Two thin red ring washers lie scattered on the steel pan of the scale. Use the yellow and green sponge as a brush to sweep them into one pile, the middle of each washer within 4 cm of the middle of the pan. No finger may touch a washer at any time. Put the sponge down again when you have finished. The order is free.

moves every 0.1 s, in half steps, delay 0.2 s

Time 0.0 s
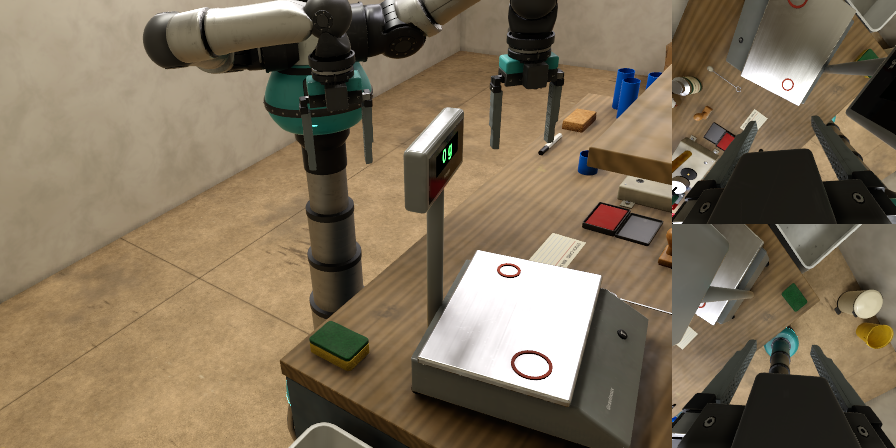C531 R492611482499600500401499490080e429560503 L568612490500600500401500490080e583546556

hold
R480500503500504500500 L496512513495498509500
R448500509500512500500 L490532534488498522500
R425500512500516500500 L480546547482494527500
R421498514500516500500 L473550546480492530500
R420500512500516500500 L470552540481490532500
R420500512500516500500 L467558532480488530500
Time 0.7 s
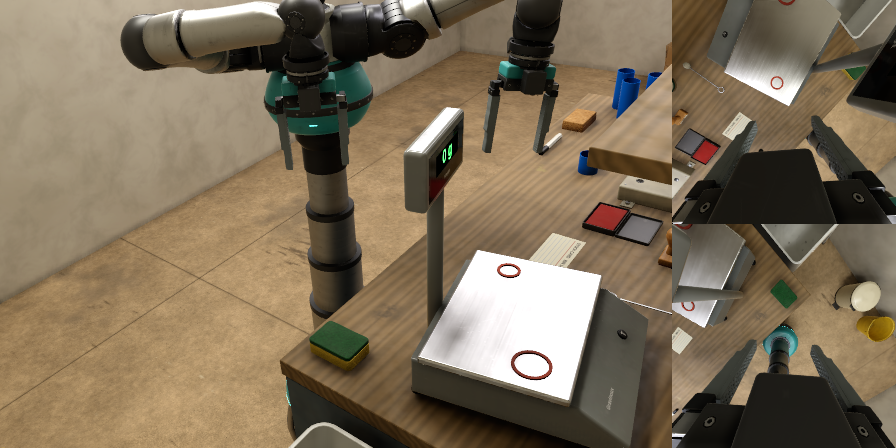C531 R480611484500600500400500499080e419561504 L565619498484598490402483487080e591554566

R417500512501518501500 L457562520480484527500
R413500514501518501500e428504539 L449564513480480527500e493658551
R401502514500520500500 L442570497481474523500e480630544
R389500516500524500500 L434578482481468520500e477590533
R383500516501524501500 L426574468481468515500e483554509
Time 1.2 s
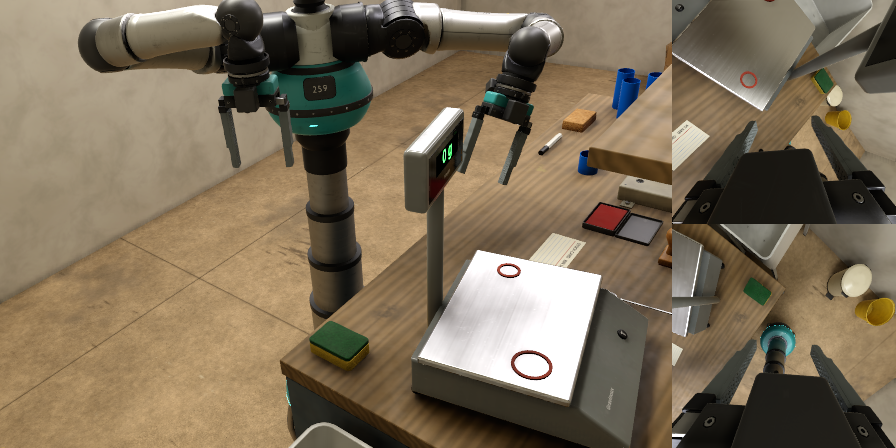C531 R457611487500600500401500515080e398563512 L554636504462587467413454479080e597593585

R389502516501522501500 L430566464485470508500e478564485
R406502513501520501500 L432560458489472500500e461596463
R427500511500516500500 L428558457494472495500e439618442
R446500507500510500500 L424554453497470489500e416624426
R473500502501506501500 L419550451501470482500e393614410
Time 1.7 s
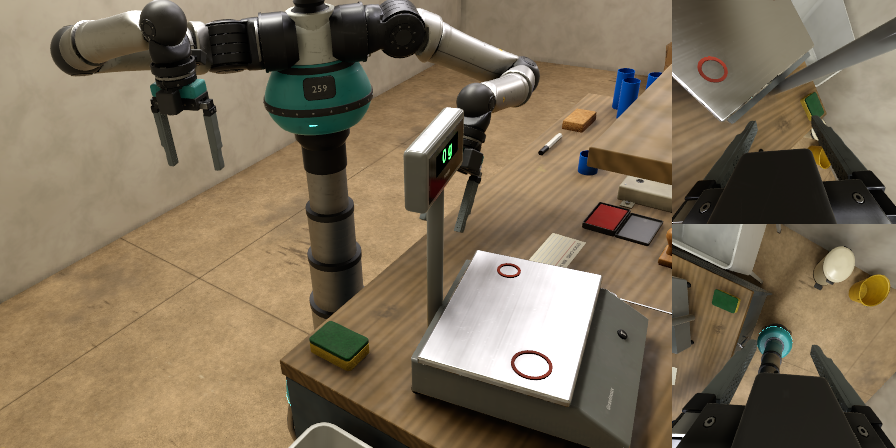C531 R428611492500600500407500536080e378569530 L533655495468578446425444464080e590617585

L414548452506472476500e374596395
L411544452511474471500
L410540453515476470500
L407538456518476470500
L408536457518478470500
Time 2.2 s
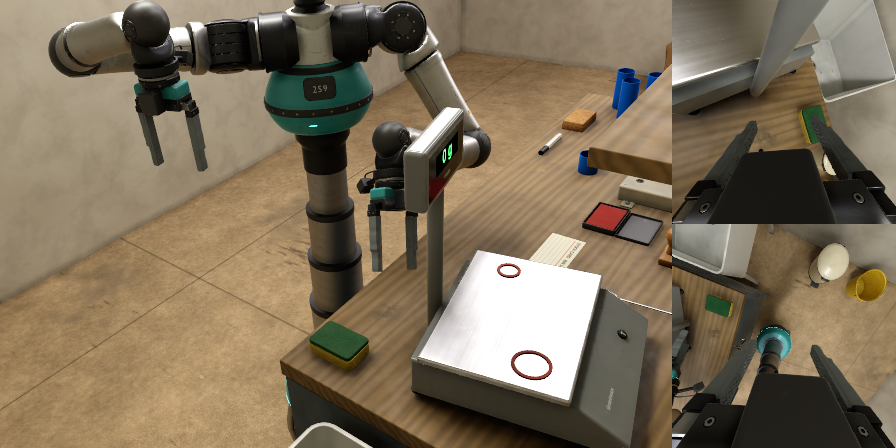C531 R423611492500600501408499539080e374570535 L510668482500584446427462443080e560644559

L415530461518480473500
L421528467518482475500
L434526474516486480500
L447522477514488485500
L469514487507494493500
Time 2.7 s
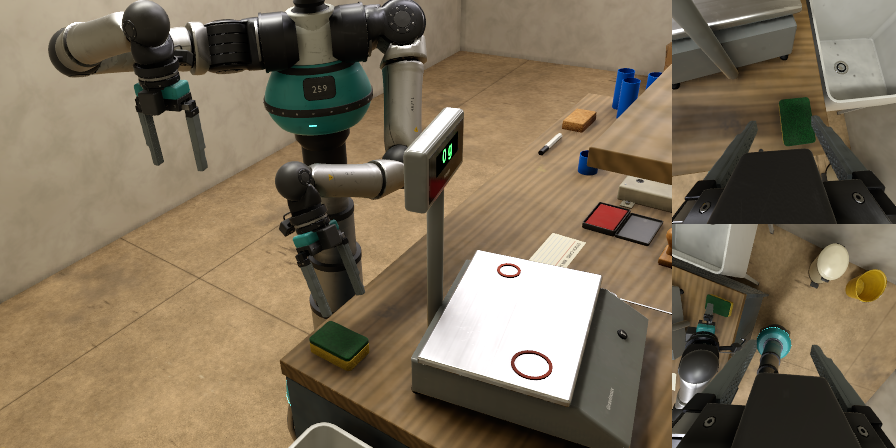C531 R423611492500600501408499539080e374570534 L487677471533587463434493425080e522641536

L487506496
L500504500501500501500
hold
hold
L501522499
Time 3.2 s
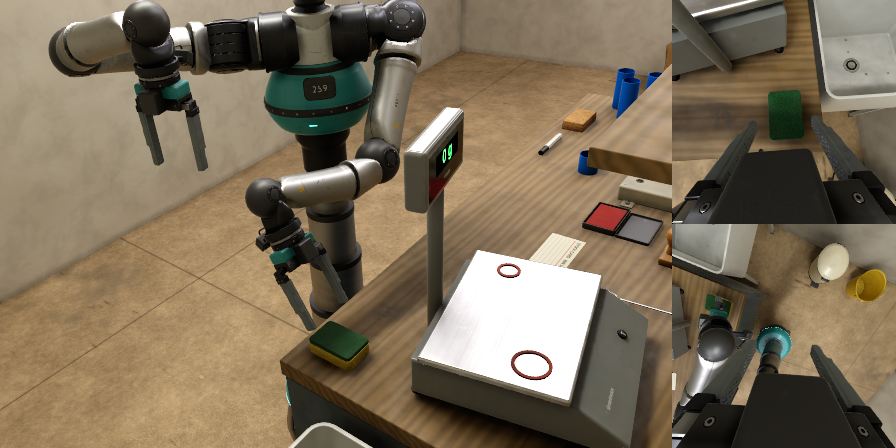C531 R423611492500600501408499539080e374570534 L481679469539587468437500422080e509635531

L506544497
L504552496e503504503
L501552499500502500500e504500498
L501548499e503498497
L500540500e499498499
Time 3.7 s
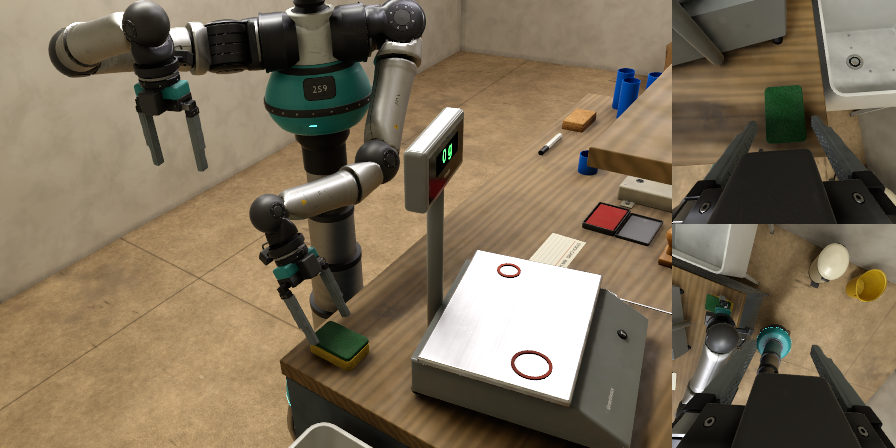C531 R423611492500600501408499539080e374570534 L482688468539587469437500422080e509635532

L500522500
hold
L500500500
L500500500500500500465
hold
hold
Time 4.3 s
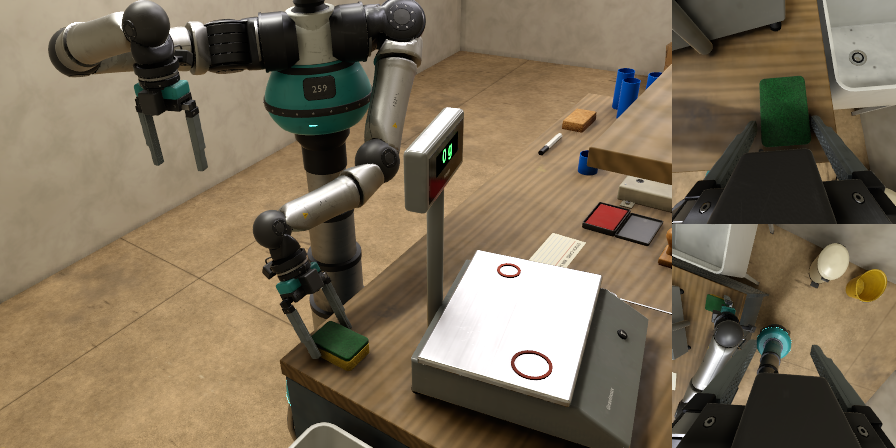C531 R423611492500600501408499539080e374570534 L482695468539587468436500423080e509635532

hold
hold
hold
hold
hold
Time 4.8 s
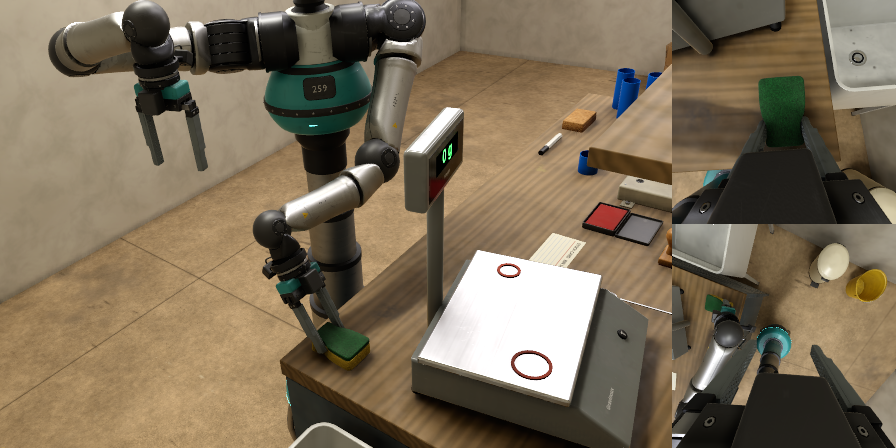C531 R423611492500600501408499539080e374570534 L482695468539587468436500423046e509635532

L504470504
L513442512501504501500
L528434529501510501500
L541436547503514503500
L547442555504516504500
L545448551503516503500e593492492
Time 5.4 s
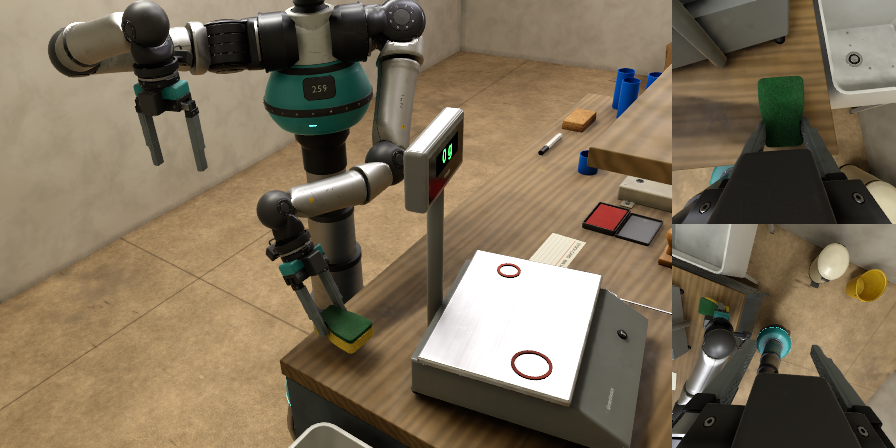C531 R423611492500600501408499539080e374570534 L485685471536587467434500425046e516638533

L544452553503516503500e619444453
L553448561506518503500e627414447
L564442572509520503500e621412468
L571440573510524504500e619412491
L578446569510526504500e622404511
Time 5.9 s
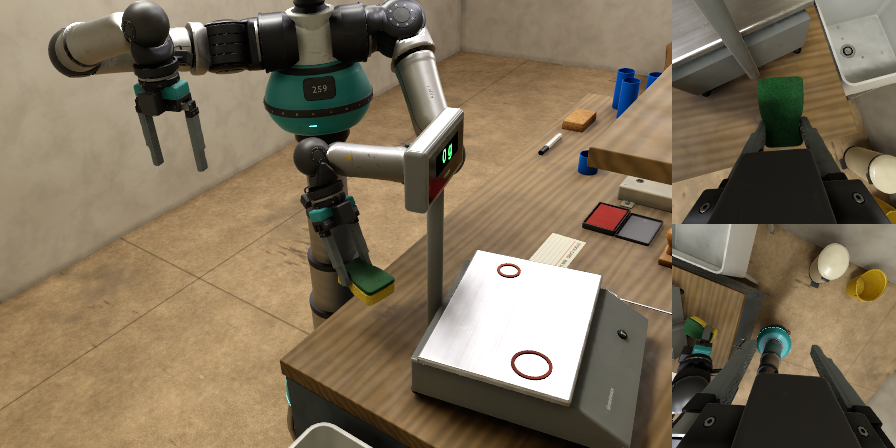C531 R423611492500600501408499539080e374570534 L497670486527589464422499437046e544630528

R500500500 L591456558511530505500e627412546
L602468547513534504500e630426584
L610482532513538504500
L612494518514540502500
L615502507514540502500
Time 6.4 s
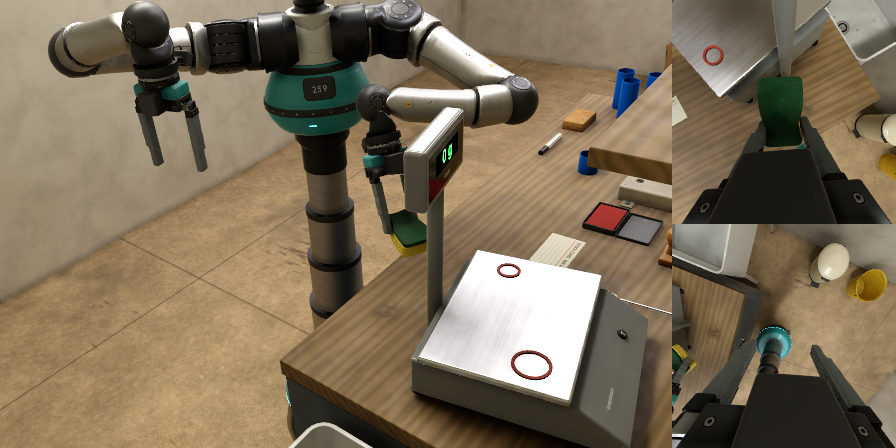C531 R423611492500600501408499539080e374570534 L521657503514593467408500461046e578607537

L617506501513540501500
L617508498514540500500
L616510500513540498500
L595508499510534498500
L571506501507524498500
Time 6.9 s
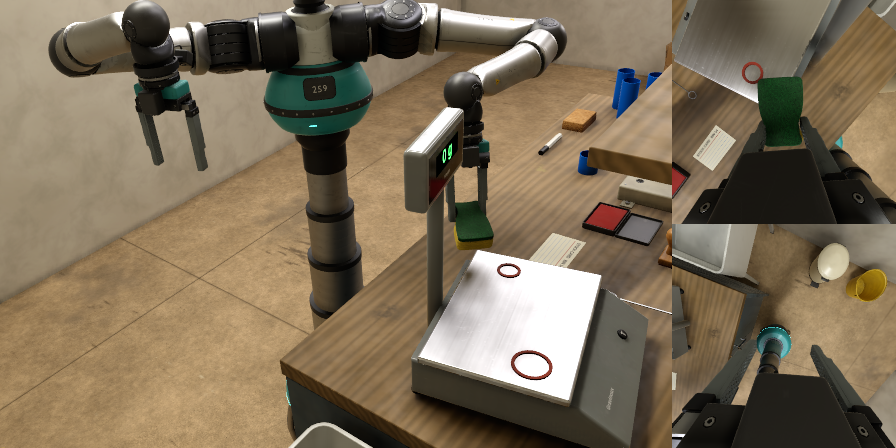C531 R423611492500600501408499539080e374570534 L552657505500597477400500497046e597591570

L541504500504514498500
hold
hold
hold
hold
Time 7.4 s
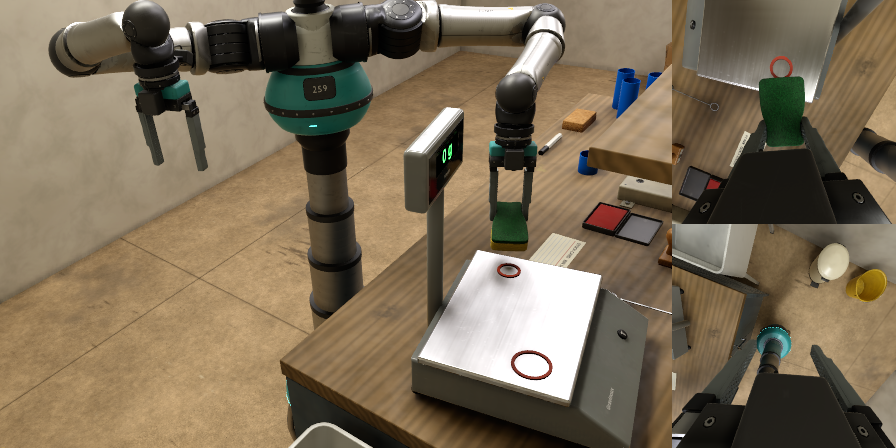C531 R423611492500600501408499539080e374570534 L569658505496598482401499516046e598588577

L500512500
L500526500
L500530500
L498526496
L495516476
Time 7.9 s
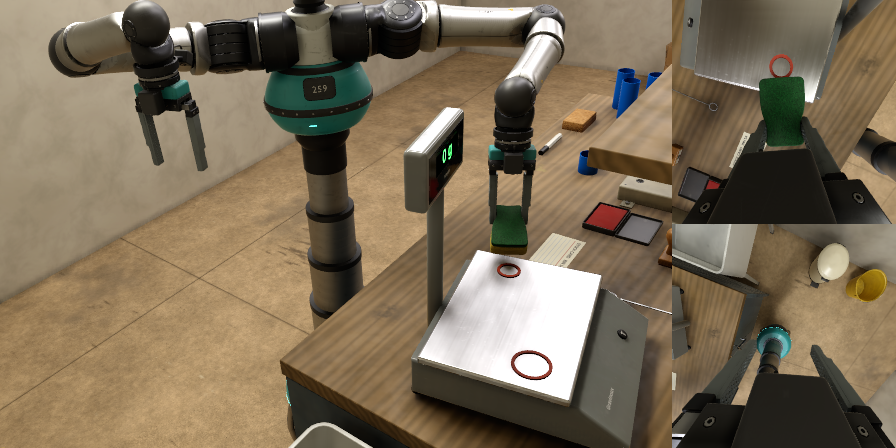C531 R423611492500600501408499539080e374570534 L569661505497598483401500516046e598588576

L492506454
L491500439
L490498435e486518440
L490498435
L490500438
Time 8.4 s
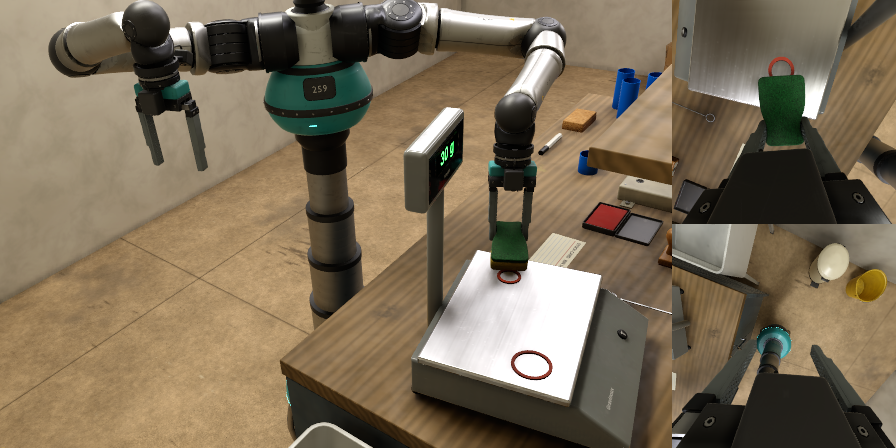C531 R423611492500600501408499539080e374570534 L567665497497598483401500516046e596593568

L490500444
L493494452
L499470469497500500500
L508450477490498502500
L523462447472490504500
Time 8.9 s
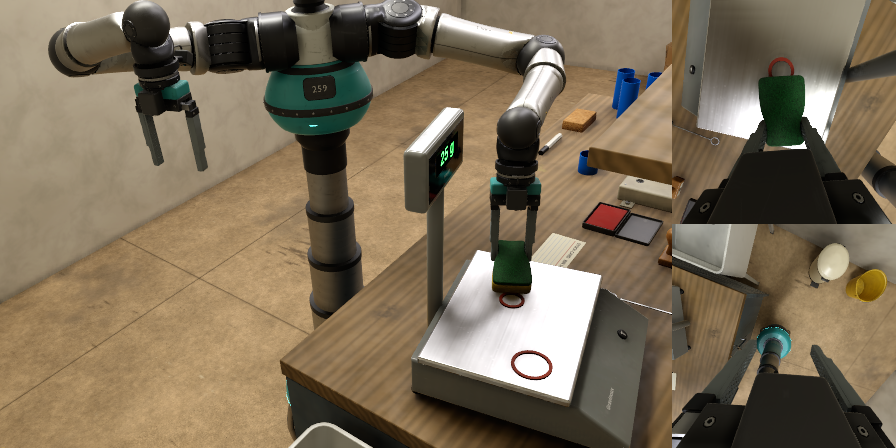C531 R423611492500600501408499539080e374570534 L565664481497598483401500516046e591597553

L534484406453484506500
L532498382449482504500
L519500375451482503500e482524469
L502502375458484501500e472526454
L489504377462488500500
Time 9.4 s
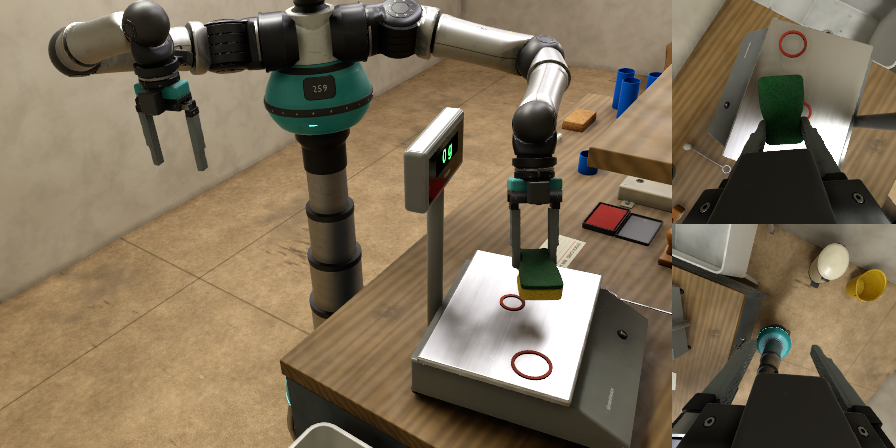C531 R423611492500600501408499539080e374570534 L571657461497589455400500506046e591598553

L478506378467490500500
L473510381472490498500
L468508382473490499500
L467508389474490498500
L472506410480492498500
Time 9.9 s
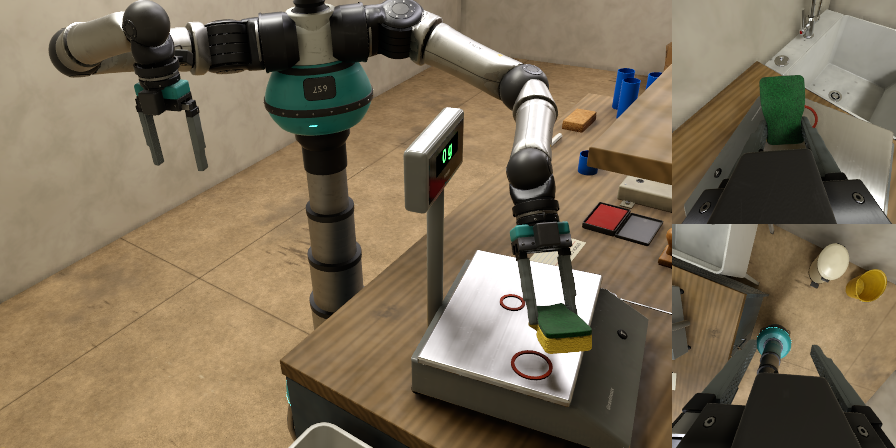C531 R423611492500600501408499539080e374570534 L567659428504570428400500495046e578607537

L478506438486496498500
L491504469
L498500490
hold
hold
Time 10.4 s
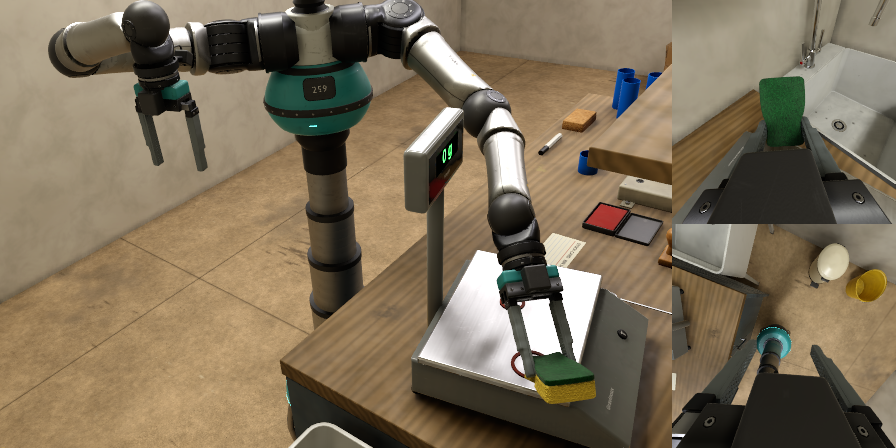C531 R423611492500600501408499539080e374570534 L561660407508558419401500490046e559610522

L499514499
L501528499500498500500
L503532500
L502528504
L499516524500504500500
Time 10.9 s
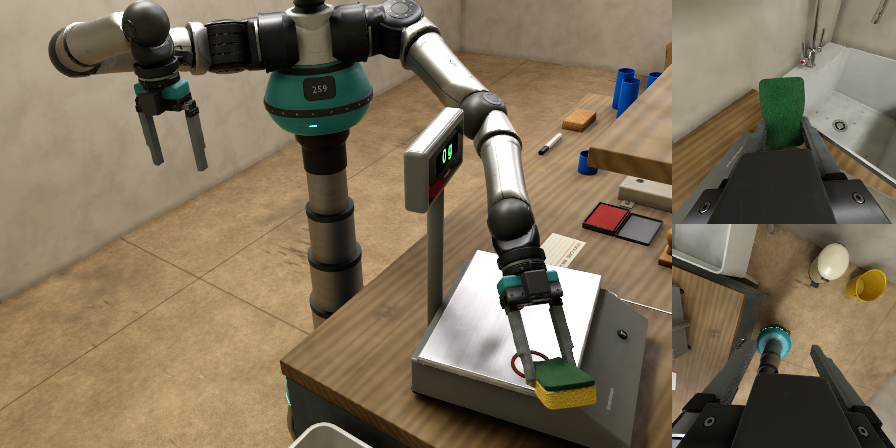C531 R423611492500600501408499539080e374570534 L561663407509557419401500489046e557611521

L499506548500508500500e568512550
L496502565500510500500e580508561
L492500570500512500500
L491500571500512500500
L491500568500512500500
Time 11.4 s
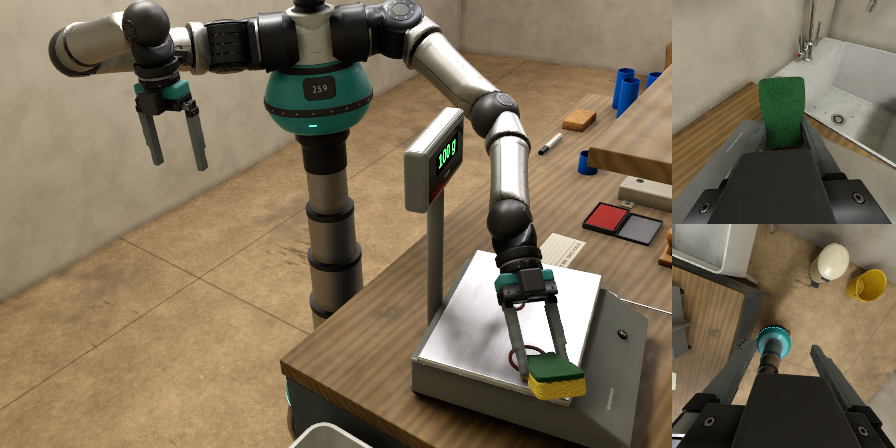C531 R423611492500600501408499539080e374570534 L561667416505557418400500493046e567614530

L490500563500510500500
L492498553500510500500
L494484530
L499468507
L500462494
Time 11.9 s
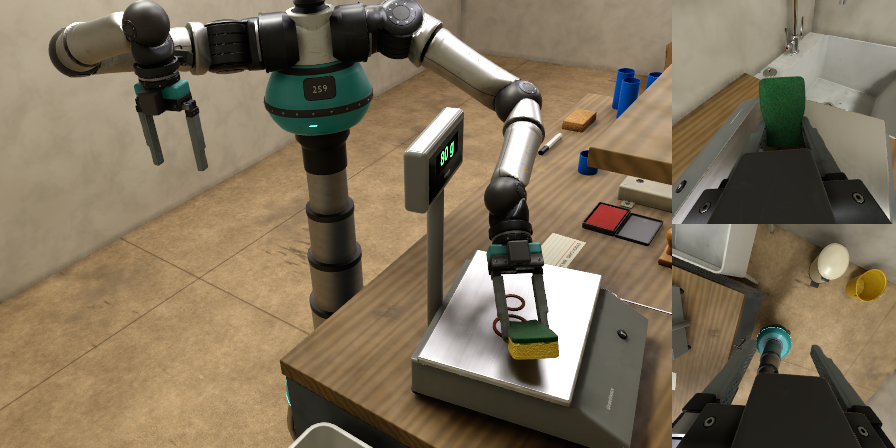C531 R423611492500600501408499539080e374570534 L559667434497557418400500503046e581615545

L500466494
L500480497
hold
hold
hold
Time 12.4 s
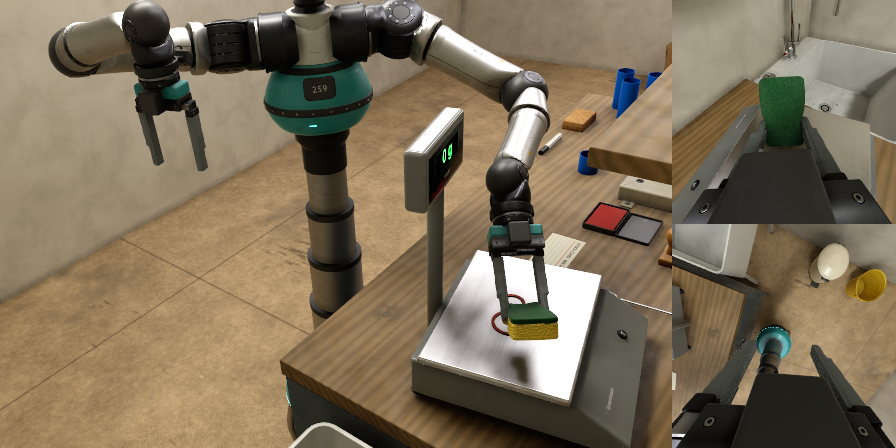C531 R423611492500600501408499539080e374570534 L559659434497557418400500504046e583611546

L509500534
L519498570501498501500
L517496601504492501500
L502498617507484498500e536476575
L481502619511476500500e526480560
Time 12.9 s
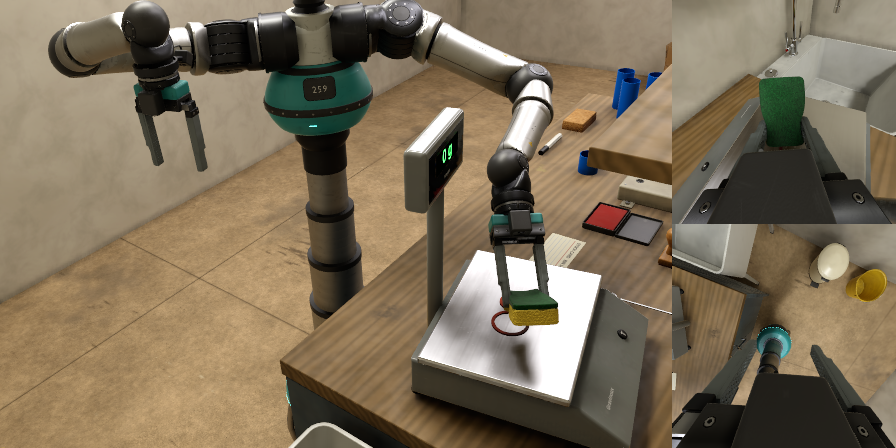C531 R423611492500600501408499539080e374570534 L561658445498558419400500503046e587610553

L462502618514470502500e512492536
L449504615516466504500e499512513
L439506611517462505500e483534486
L432506609519458507500e469554465
L434506602519460507500e456564456
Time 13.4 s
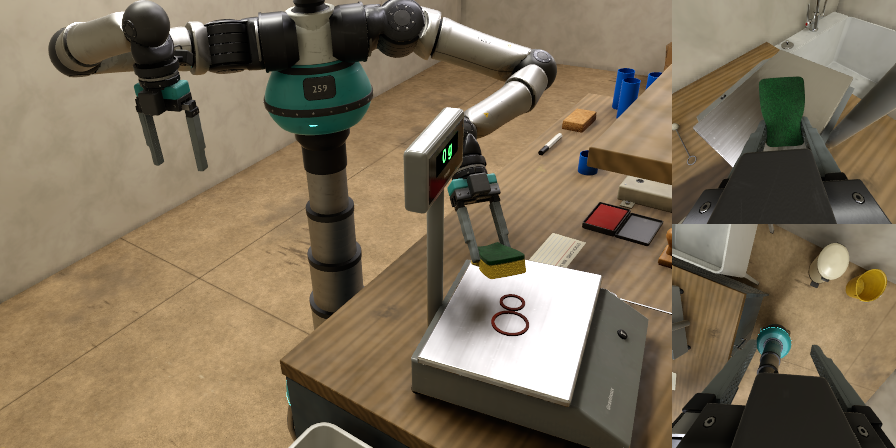C531 R423611492500600501408499539080e374570534 L553658477517567428403500477046e593607566

L450506571513472504500
L468506536509484503500
L475508521506490503500
L475506518506490503500
L475506518506490503500
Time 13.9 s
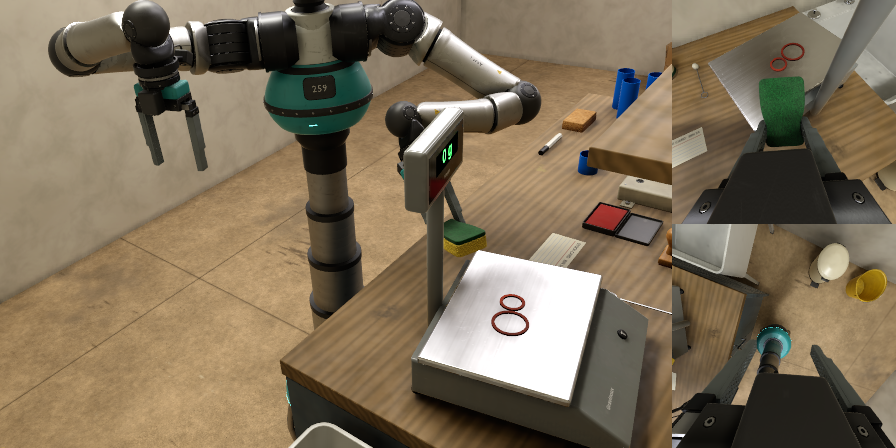C531 R423611492500600501408499539080e374570534 L540659496531576443412500452046e584620558

L476506516504490501500
L474506516504490504500e478510471
L471506516504492504500e494464439
L456516508506488505500e479434400
L429530494509478505500e436444376
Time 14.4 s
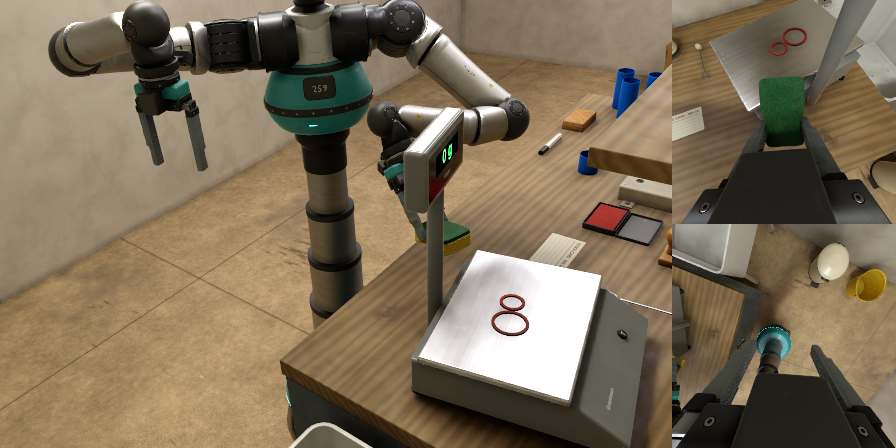C531 R423611492500600501408499539080e374570534 L532661501533579449417499445046e577626552

L407540470510476507500e402464383
L402546446509482505500e397470405
L409548433506488505500e399476429
L412546425503490506500e401496453
L410548423503490506500e400514472
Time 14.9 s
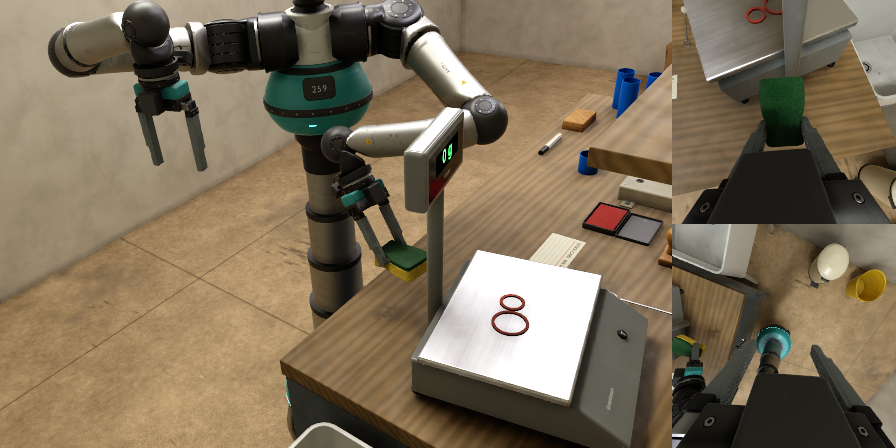C531 R423611492500600501408499539080e374570534 L512671494539583460427501431046e559614524

L410548423504490507500e395520483
L416550429504490507500e395518492
L429554438503492506500
L442556451502496504500
L467556471500498503500
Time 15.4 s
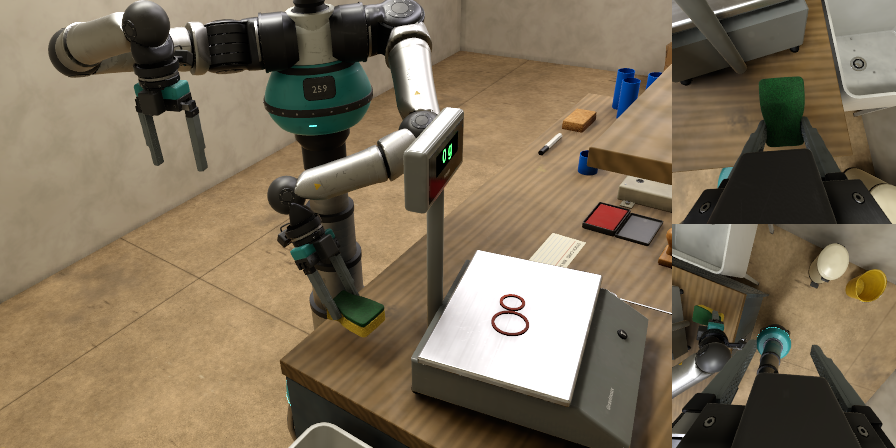C531 R423611492500600501408499539080e374570534 L488684473540586467435501424046e529615515

L487550488
L499530499
hold
hold
L500502500
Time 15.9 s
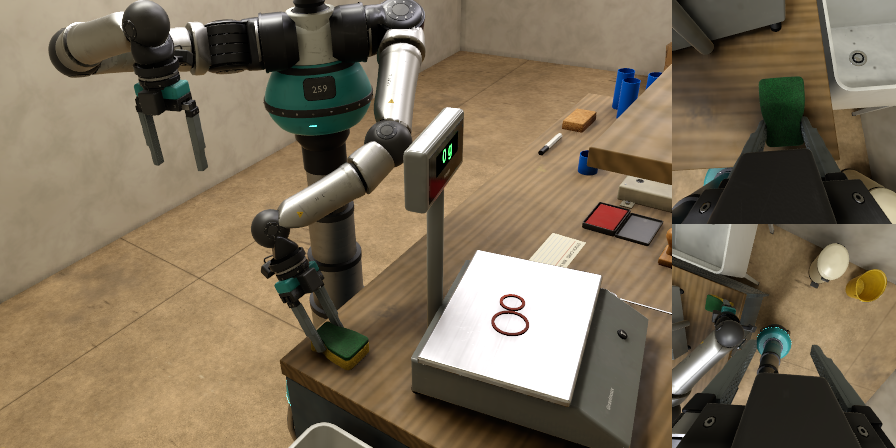C531 R423611492500600501408499539080e374570534 L482694468539586468437500422046e514620518

hold
L500502500500500500534
L500500500
hold
hold
hold
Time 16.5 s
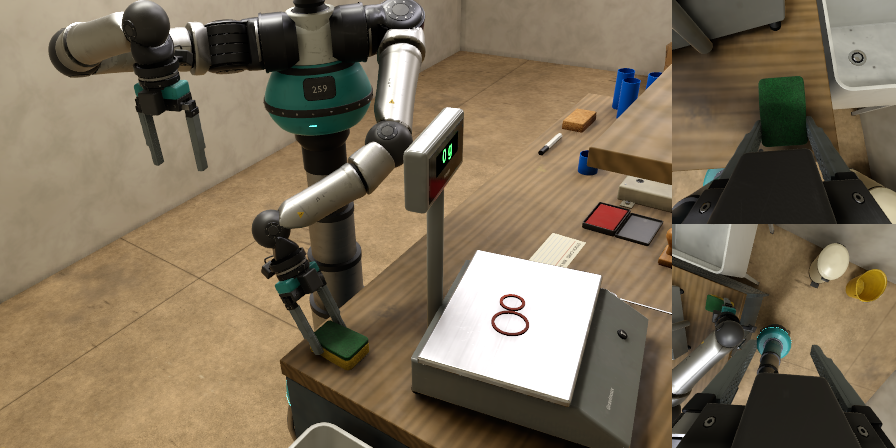C531 R423611492500600501408499539080e374570534 L482695468539586468437500423063e514620519

hold
hold
hold
L499492501
L496466504
L492438506
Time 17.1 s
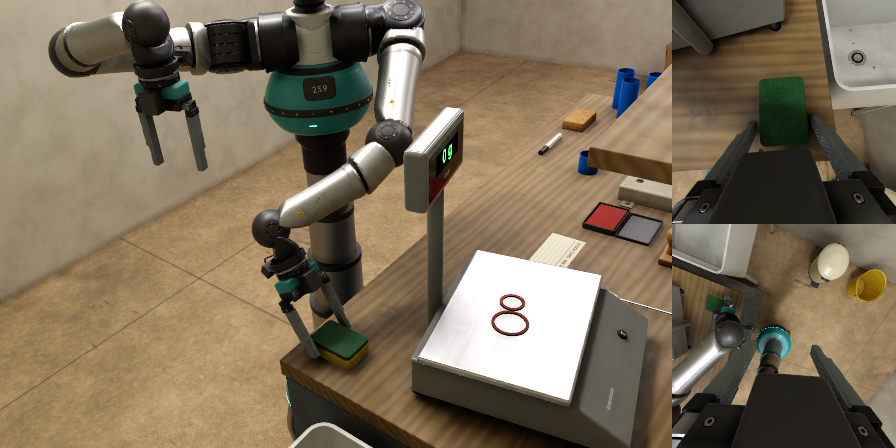C531 R423611492500600501408499539080e374570534 L482694468539586468437500423080e514620518

L490418507
L490414507
L493428507
L495450506
L497476503
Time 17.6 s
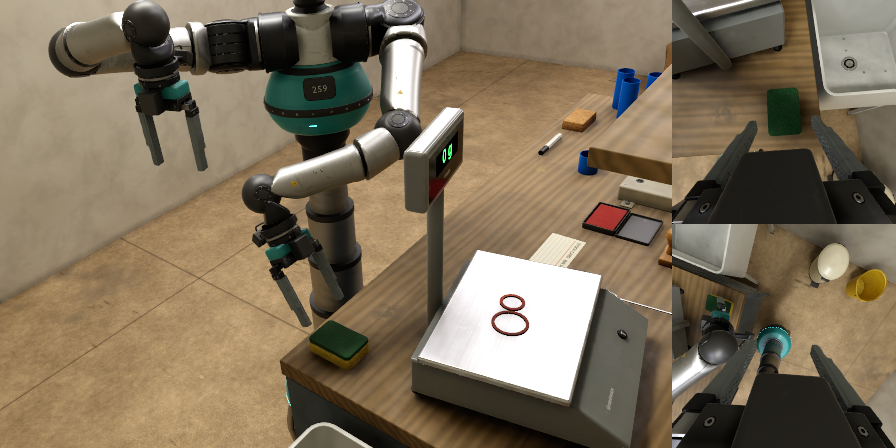C531 R423611492500600501408499539080e374570534 L480676470539586468437499423080e518614515

hold
hold
hold
hold
hold
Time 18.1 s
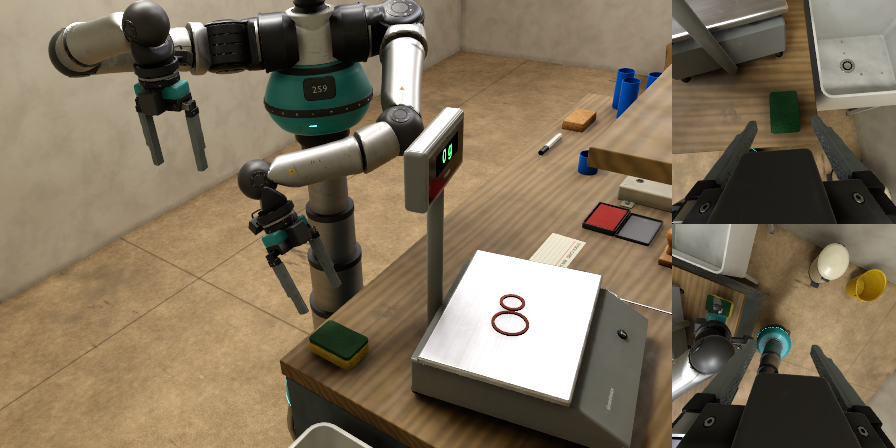C531 R423611492500600501408499539080e374570534 L479671470539586468437500423080e519612514

hold
hold
hold
hold
hold
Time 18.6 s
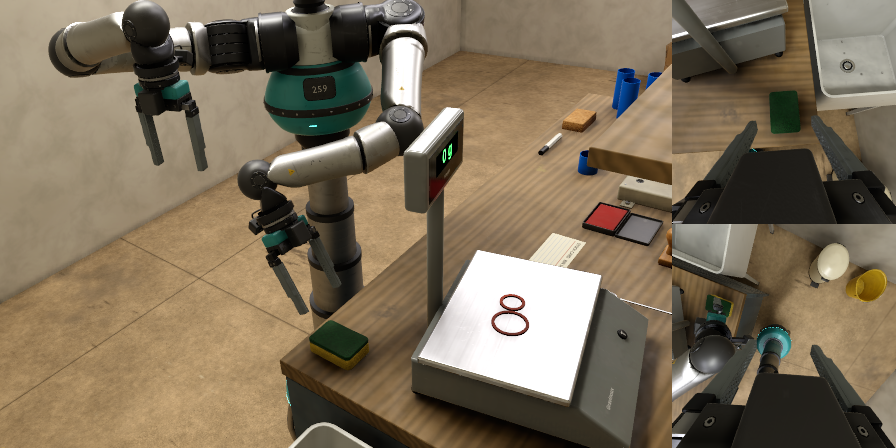C531 R423611492500600501408499539080e374570534 L479671470539586468437500423080e519612514

done
